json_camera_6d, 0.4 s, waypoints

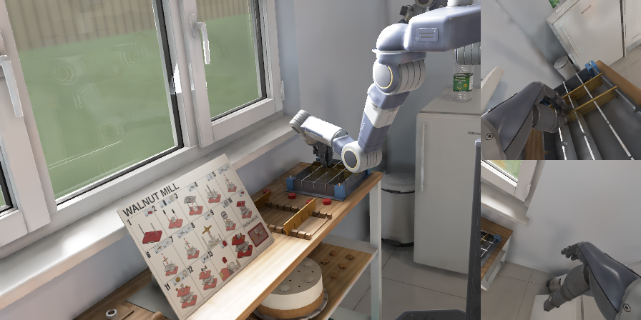R 607 -413 1848, 10 94 33, -65 -19 74, 96, tips 15 -12 123, 21 106 124, 4 106 125, -13 107 122, -28 104 102. L 326 14 1803, 18 92 36, -54 39 -74, 8, tips 15 -36 125, 24 -58 126, 6 -58 126, -10 -41 66, -21 -40 59. Base. Camera 706, -10 -94 -33
{"right": {"position": [0.607, -0.413, 1.848], "rotation": [-0.755, 0.287, -0.589, -0.647, -0.185, 0.739], "gripper": 0.096, "thumb": [0.015, -0.012, 0.123], "index": [0.021, 0.106, 0.124], "middle": [0.004, 0.106, 0.125], "ring": [-0.013, 0.107, 0.122], "little": [-0.028, 0.104, 0.102]}, "left": {"position": [0.326, 0.014, 1.803], "rotation": [0.820, 0.064, -0.569, -0.545, 0.392, -0.741], "gripper": 0.008, "thumb": [0.015, -0.036, 0.125], "index": [0.024, -0.058, 0.126], "middle": [0.006, -0.058, 0.126], "ring": [-0.010, -0.041, 0.066], "little": [-0.021, -0.040, 0.059]}, "base": [0.000, 0.000, 0.000]}

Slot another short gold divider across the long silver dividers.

{"right": {"position": [0.607, -0.413, 1.848], "rotation": [-0.755, 0.288, -0.589, -0.647, -0.186, 0.739], "gripper": 0.096, "thumb": [0.015, -0.012, 0.123], "index": [0.021, 0.106, 0.124], "middle": [0.004, 0.106, 0.125], "ring": [-0.013, 0.107, 0.122], "little": [-0.028, 0.104, 0.102]}, "left": {"position": [0.308, 0.010, 1.762], "rotation": [0.896, 0.014, -0.443, -0.411, 0.401, -0.819], "gripper": 0.008, "thumb": [0.015, -0.036, 0.125], "index": [0.024, -0.058, 0.126], "middle": [0.006, -0.058, 0.126], "ring": [-0.010, -0.041, 0.067], "little": [-0.021, -0.039, 0.060]}, "base": [0.000, 0.000, 0.000]}
